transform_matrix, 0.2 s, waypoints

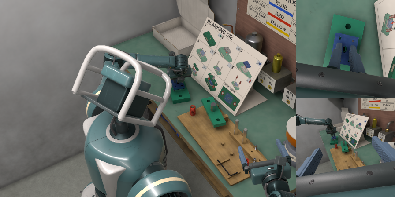R 414 -166 336, 32 95 -7, 94 -31 11, 110. L 464 539 78, 11 48 -87, 97 -23 0, 17. Base. Camera -130 -765 1275, 23 70 -67, 92 -39 -9
right matrix: -0.078 0.945 0.318 0.414 0.098 -0.310 0.946 -0.166 0.992 0.105 -0.069 0.336; gripper: 0.110
left matrix: 0.201 0.973 0.112 0.464 0.847 -0.230 0.478 0.539 0.491 -0.002 -0.871 0.078; gripper: 0.017
base: 0.000 0.000 0.000

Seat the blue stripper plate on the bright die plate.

left matrix: 0.201 0.973 0.112 0.464 0.848 -0.230 0.478 0.539 0.491 -0.001 -0.871 0.078; gripper: 0.013
